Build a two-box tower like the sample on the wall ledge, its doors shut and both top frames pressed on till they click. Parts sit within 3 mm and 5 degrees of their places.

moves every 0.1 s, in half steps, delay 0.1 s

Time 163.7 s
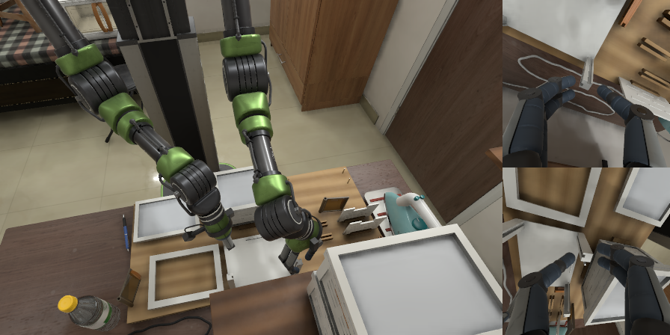C553 R478678328499598520445483582032t500475645i512524647m488524647e407602389 L531677308505598479585507552032t500525646i512476647m488476646e495597392

R498512502 L498512502
L498500502500500500500
Rt500504500i500495499m500495499 Lt500495500i500504500m500504500
Rt500505500i500494499m500494499 Li500505500m500505500
Rt500505500i500494500m500494500 Lt500495500
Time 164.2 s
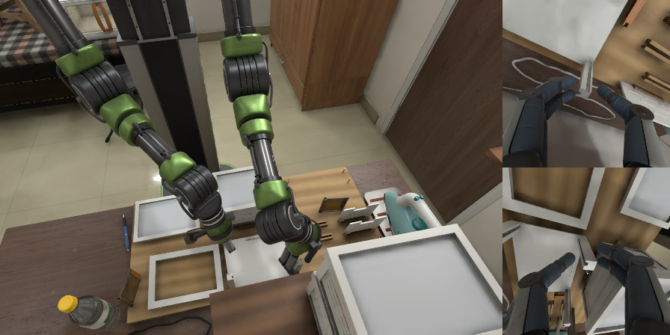C553 R478682328499598520445483582032t500475645i512524647m488524647e407601388 L531681308505598479585507552032t500525646i512476647m488476646e495597391

Rt500505500i500495500m500495500 Lt500495500i500505500m500505500
Rt500505500i500495500m500495500 Lt500495500i500505500m500505500
Rt500505500i500495500m500495500 Lt500495500i500505500
Rt500505500i500495500m500495500 L496498503t500495500i500505500m500505500
Rt500505500i500495500m500495500 Lt500495500i500505500m500505500
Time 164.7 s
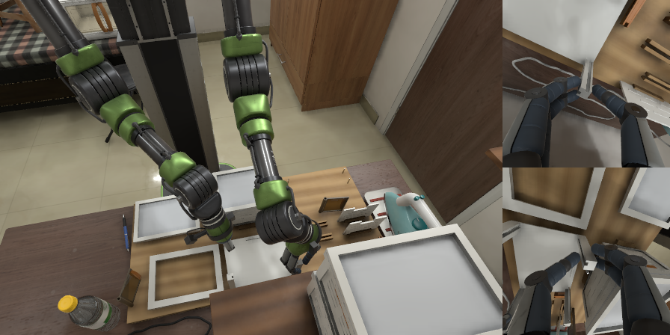C553 R478682328499598520445483582015t500483645i512515647m488516647e407601388 L531681308505598479585507552015t500516646i512484647m488484646e495596391

Rt500501500i500495500m500499500 Lt500497500i500505500m500505500
Rt500499500i500495500 Lt500500499i500500499m500505500
Ri500495500 Li500500499m500505500
Ri500495500 Lm500505500
Rt500512495i500493496m500490496 Lm500505500
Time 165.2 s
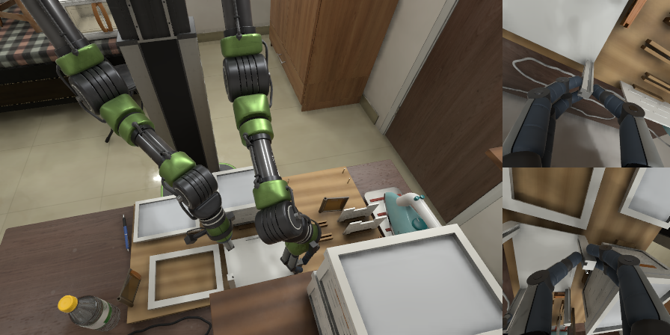C553 R478682328499598520445483582010t500485646i512508647m488514647e407601388 L531681308505598479585507552009t500515646i512485647m488491647e495597391

Rt500523489i500485492m500481492 Lt500494498i500505498m500504498
Rt500530482i500480487m500475487 Lt500483493i500513495m500510494
Rt500527484i500484491m500474487 Lt500475487i500520491m500516490
Ri500488493m500472486 Lt500477487i500522490
Rt500523486i500499500m500469484 Lt500478487i500524489m500511494
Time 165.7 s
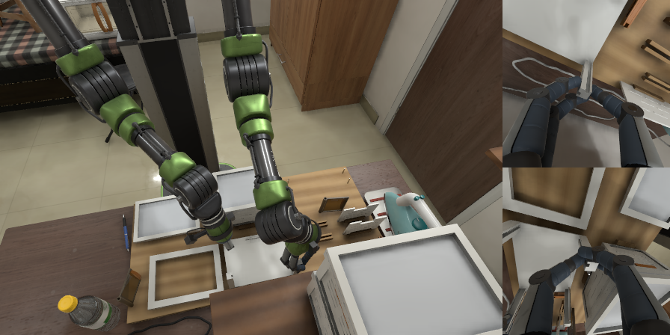C553 R478682328500598520445483582000t500492643i512494639m488515647e407601388 L531681308505598479585507552001t500510644i512485646m488500643e495597391

Ri500501502m500468484 Lt500481490i500523490m500507497
Lt500484492i500521491m500504498
hold
Lm500505498
R498494502 L498494502
R498480502i500502501m500468482 L498480502
R498462502 L498462502
R498436502 L498436502
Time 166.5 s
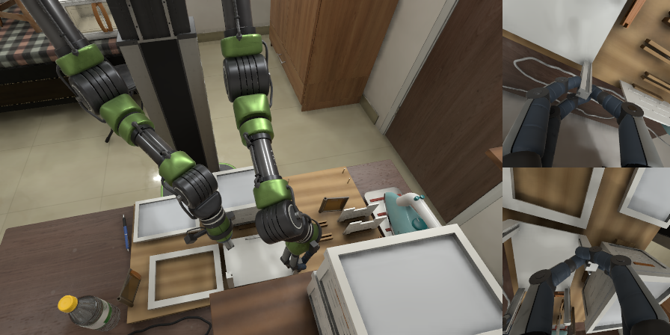C553 R478680328500598520445483582000t500492643i512494640m488515647e407601389 L531680308505598479585507552000t500510644i512485646m488501643e495597391

R496414503 L498414502
R496400503i500503502m500467482 L498400502
R496394503 L498394502t500482491i500523490m500506497
R497396507 L497396507t500479489i500525489m500508496
R496400515i500504503m500467481 L496398515t500477487i500527487m500510495
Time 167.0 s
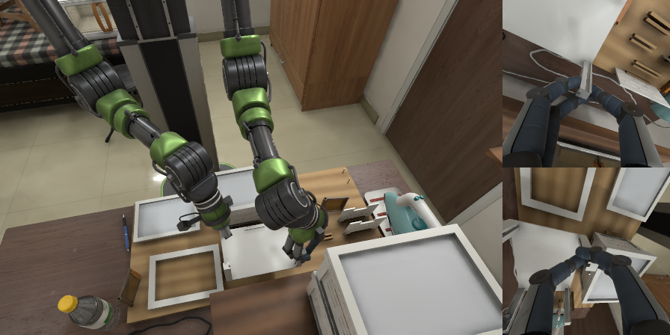C553 R478660328500598520445484582000t500492643i512494640m488515647e405603391 L531660308505598479585507552000t500510644i512485646m488501643e494599395

R492416540 L492416540t500476485i500528486m500510494
R486436567 L488436567t500475485
R481462590 L483464590i500529486
R479482600i500505503m500466480 L481482600
R480494604 L480494604
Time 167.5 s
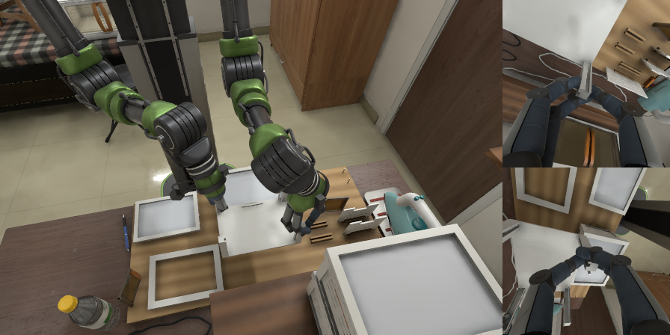C553 R476646340500598519445484582000t500492643i512494641m488515647e401605396 L529645320505598478585507552000t500509643i512485646m488502642e493604404

R479498602 L482498604
R481500602i500506504 L481500602
R481500600 L481500600t500476486i500529485m500508496
R480500596 L482500594
R483498584 L483500586
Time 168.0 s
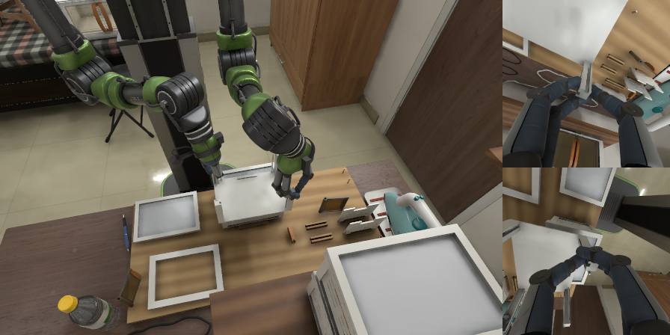C553 R472646363500598519445483582000t500492643i512495642m488515647e391609408 L525645343505598478585507552000t500509643i512485646m488502643e488610425

R487498563i500506503m500465479 L488500565
R490500542 L492500542
R495500521 L495500521
L497500509
R498498502i500507504
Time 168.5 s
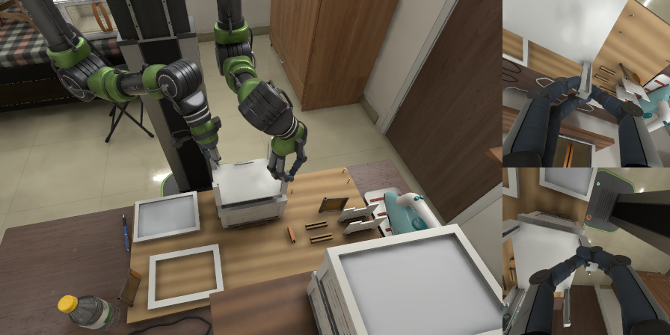C553 R470646374499598520445483582000t500492643i512495642m488515647e385610412 L523645354505598479585507552000t500509643i512485646m488502643e485611437

R498498502500502500500
hold
Rt500523487i500508504m500464478 Li500530484
hold
hold
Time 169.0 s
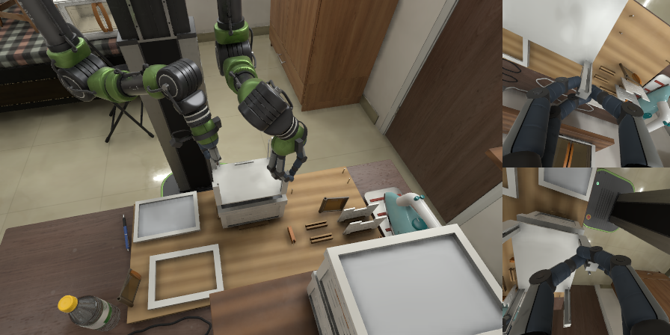C553 R470646374499598520446483582000t500492643i512495642m488515647e385610413 L523645354505598479585507552000t500509643i512485646m488502643e485611438

hold
R498506500500500500500 L500508502
R500514498 L500516502502498498500
R500520498502500500500i500509505m500464477 L500522502
R500522498502498500500 L500522502
R500522500 L502522502m500507497
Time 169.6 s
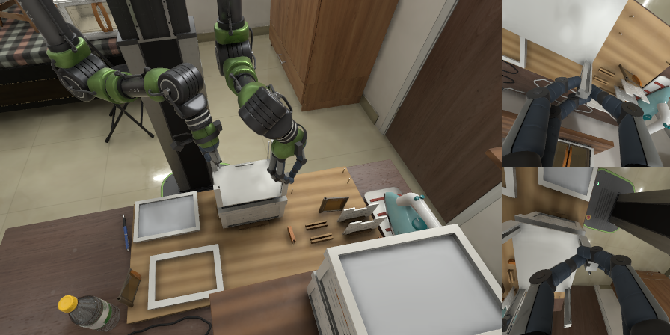C553 R470649373499598521445482582000t500492643i512496643m488516647e385610412 L523648354506598480584506553000t500509643i512485646m488502643e485611438

R498522500t500522487i500507503m500463476 L501524504502498500500
R498522500 L500522502
R498518500 L498518502
R498512502 L498512502
hold
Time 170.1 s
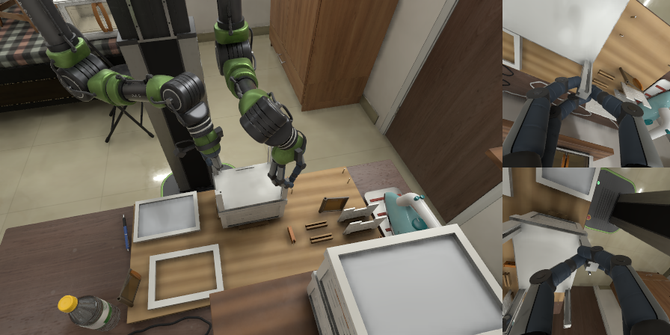C553 R470654373499598521444482581000t500492643i512496643m488516646e384611413 L523653354506598481584506554000t500509643i512485646m488502643e485611438

hold
Ri500508504
Li500531483
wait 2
Rt500511494i500504502m500479490 Lt500488494i500517493m500503498
Rt500499500i500500499m500499500 Lt500499500i500501500m500501500
Rt500498500i500502500m500501500 Lt500501500i500499500m500498500
Rt500498500i500504501m500502500 Lt500502500i500498500m500497500
Rt500497500i500506501m500503500 Lt500503500i500497500m500496500
Rt500492501i500517503m500507500 Lt500509501i500493500m500485502
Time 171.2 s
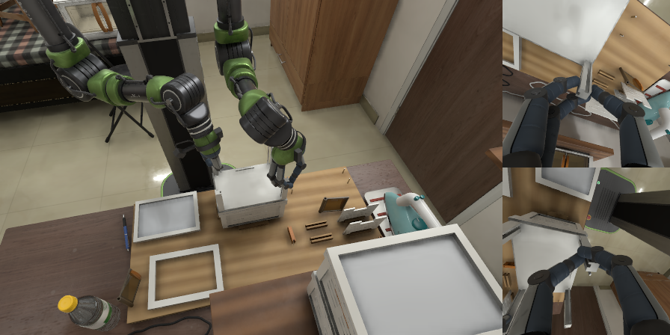C553 R470654373499598521445482581001t500489643i512497642m488519647e384611413 L523653354506598481584506554003t500512644i512483646m488500643e485611438

R498500502t500491502i500527504m500508500 Lt500511501i500491500m500478503
Rt500492502i500529504 Lt500508501i500495500m500480503
Rt500495501i500517502m500501500 Li500501500m500489502
Rt500497501i500504501m500496500 Lm500497501
R498486500t500496500m500497499 L498486500t500502500i500501500m500498500
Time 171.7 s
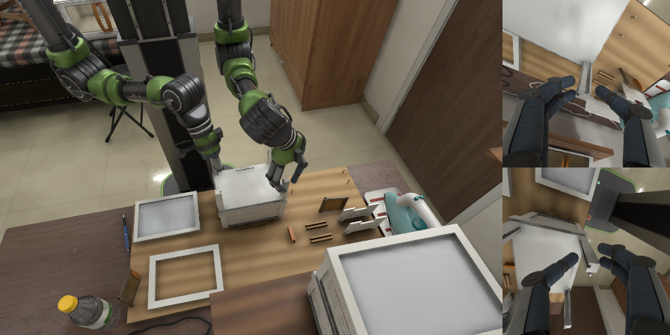C553 R470654373499598521445482581029t500479645i512525646m488526647e384611413 L523654354506598481584506554027t500522645i512477646m488478646e485611438

R500462500m500498500 L498464500m500499500
R500444502t500504500i500495500m500495500 L493452509501506506500
R498442502t500504500i500495500 L483460523504514514500
R497456505i500495500m500495500 L473476537507524521500
R496474503t500504500i500495500m500495500 L465484546508530523500
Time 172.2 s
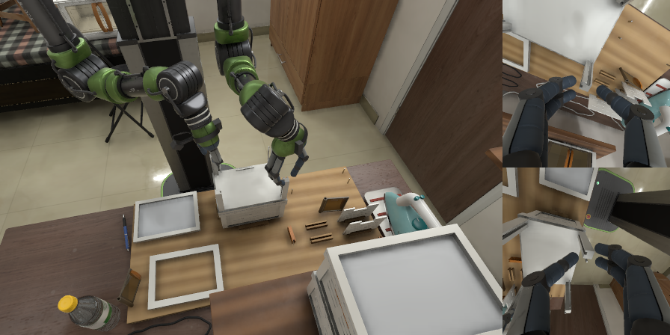C553 R470645373499598521445482581022t500480645i512520647m488520647e386610412 L522647356500598482586509550029t500524645i512477646m488477647e485611438

Rt500507498i500494498m500494498 L463486550508534525500t500496500i500505500m500505500
Rt500502500i500497500m500497500 L461486550506536525500
Rt500507498i500493498m500493498 L463484550506536525500m500505500
Rt500498501i500501501m500501501 L463480550504536524500t500496501i500505500m500504500
L463478550502538524500i500503500
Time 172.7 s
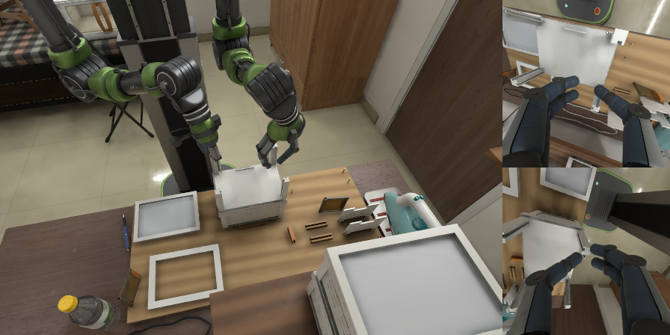C553 R470643373499598521445482581009t500487644i512513646m488513646e386610412 L513644367477597490593525527021t500520645i512482646m488482647e483611445

Ri500503501 L465476550501538522500t500494498i500506498m500506498
L465474550499540520500t500498500i500501500m500501500
L467472550499540518500
L469472549497540519500
L471470547497540517500
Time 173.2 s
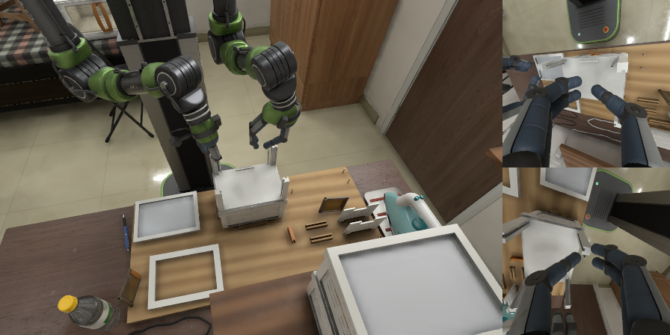C553 R470643373499598521445482581015t500483645i512515647m488515647e386610412 L505638378461592499592539498014t500516645i512485646m488485646e480610452

L471470547494542515500
L473468547494542513500
L475470546492540511500
L478472540492536511500
L481478533493530509500
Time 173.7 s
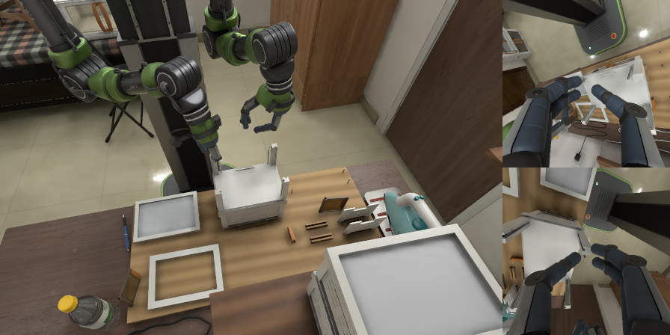C553 R470643373499598521445482581015t500483645i512515647m488515647e386610412 L499632388452587509582548469015t500516646i512485646m488485646e475609458

L488482524495522505500
L493490517496514503500
L495494509
hold
hold
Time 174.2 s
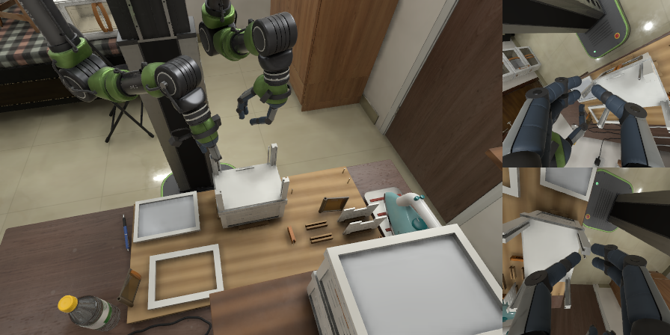C553 R470643373499598521445482581015t500483645i512515647m488515647e386610412 L497629392451586513575549456015t500516646i512485646m488485646e473608461

hold
hold
hold
L496500503
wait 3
B500501500
B500505500
B500512500
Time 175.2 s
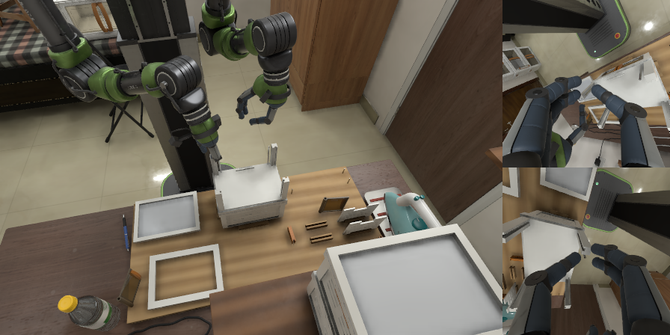C553 R470643373499598521445482581015t500483645i512515647m488515647e386610412 L497629392451586513575549456015t500516646i512485646m488485646e473608461

L502500502 B500521500
R507500503 B500529500
B499537501
B499544501
B500549500
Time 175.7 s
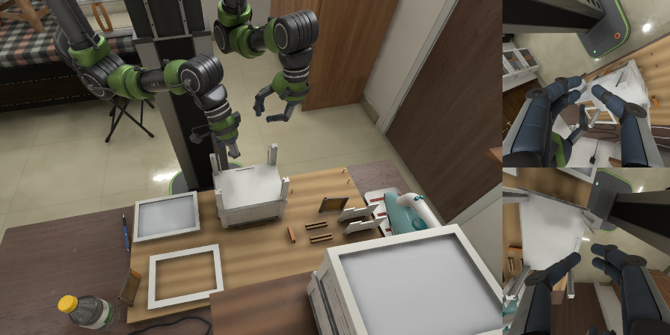C553 R485643376499598521444482581015t500483645i512515647m488515647e399610414 L511629395451586513575549457015t500516646i512485646m488485646e485608464

B500554500
B499558501
B499561501
B500562501
B500562501
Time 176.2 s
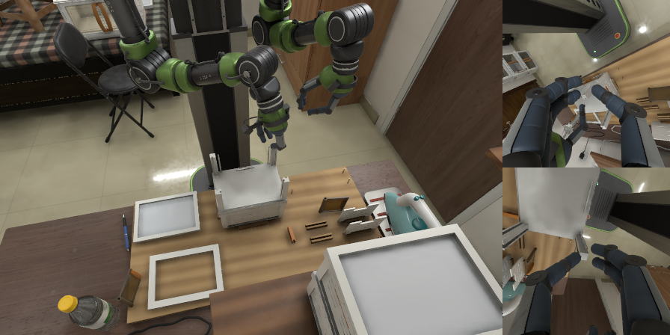C553 R515643383499598521444482581015t500483645i512515647m488515647e428610421 L542629402451586513575549457015t500516646i512485646m488485646e515608471

B499562501
B499560500
B500557500
B500552501
B499547501
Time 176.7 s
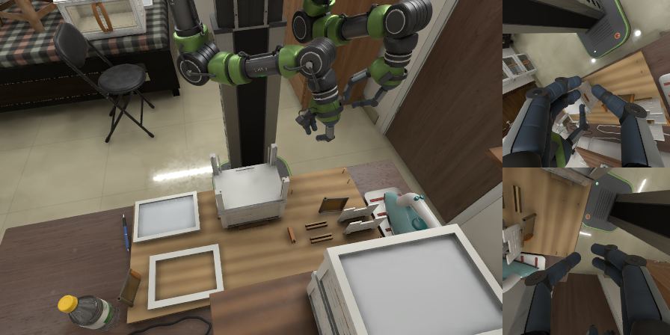C553 R548643391499598521444482581015t500483645i512515647m488515647e461610428 L575629410450586512575550457015t500516646i512485646m488485646e547608478

B499541500
B500534500
B500526500
B500518500
B500509500
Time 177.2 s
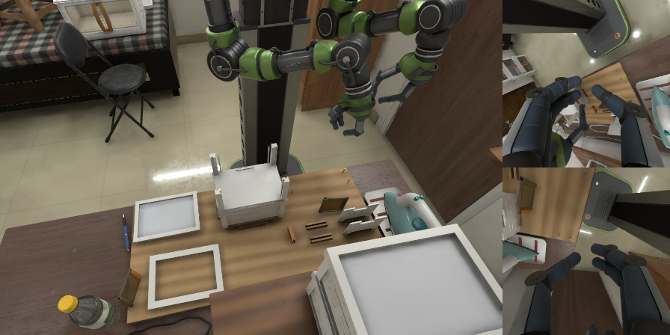C553 R567643395499598521444482581015t500483645i512515647m488515647e481610433 L594629415450586512575550457015t500516646i512485646m488485646e568608483

hold
hold
hold
hold
hold
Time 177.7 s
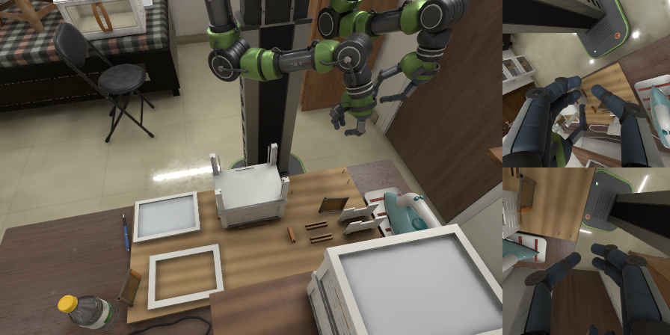C553 R567643395499598521444482581015t500483645i512515647m488515647e484610434 L594629415451586512576549457015t500516646i512485646m488485646e570608484

R513512480500510500500
R524524456498520498500
R533538428497530496500
R537546411495536495500
R537550399495538495500
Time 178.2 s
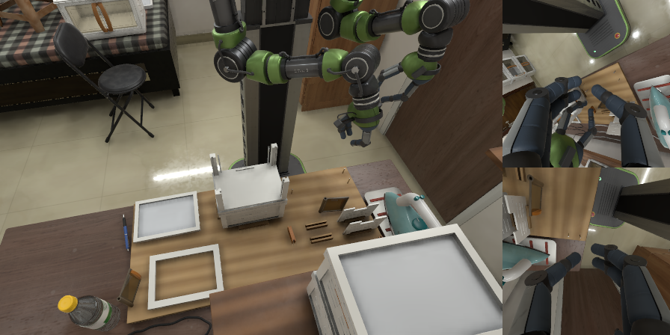C553 R572648387503598520455483587015t500483645i512515647m488516647e487610431 L595629415451586512575549457015t500516646i512485646m488485646e570608484

R534554396493536495500
R533562398493528495500
R527568403493522497500
R521574412495514497500
R516576421
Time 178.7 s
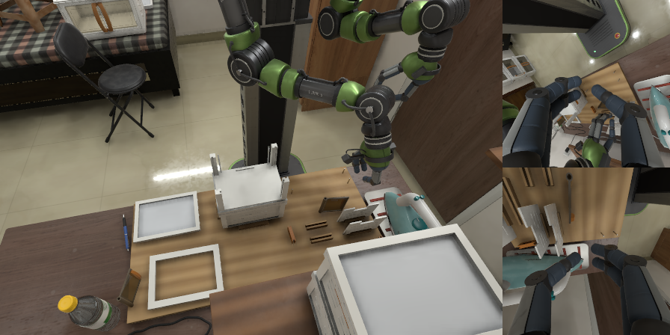C553 R580662364509598516475487596015t500483645i512515647m488516647e498606422 L595629415451586512575549457015t500516646i512485646m488485646e570608484

R509570438
R503556453
R500538472
R500522484
hold
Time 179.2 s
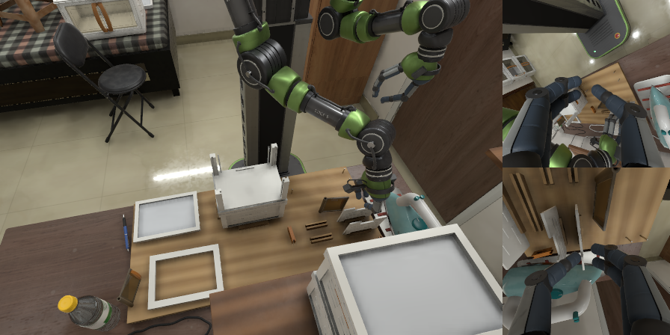C553 R582675352510598515477488597015t500483645i512515647m488516647e505602414 L595629415451586512575549457015t500516646i512485646m488485646e570608484

R498502498
hold
hold
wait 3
R498516502502500500500
R498534500
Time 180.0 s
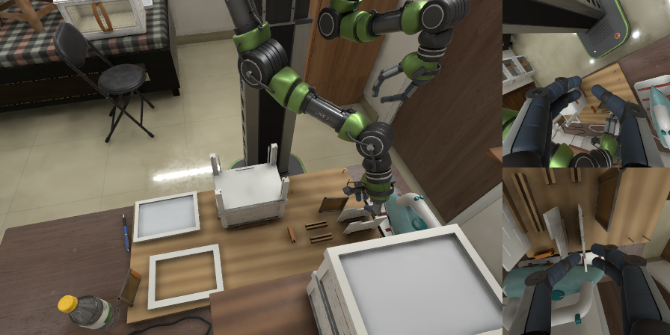C553 R582676351511598514477488597015t500483645i512515647m488516647e506602413 L595629415451586512575549457015t500516646i512485646m488485646e570608484

R496546501502502500500
R496548499
R496542501
R496532501
R496518503
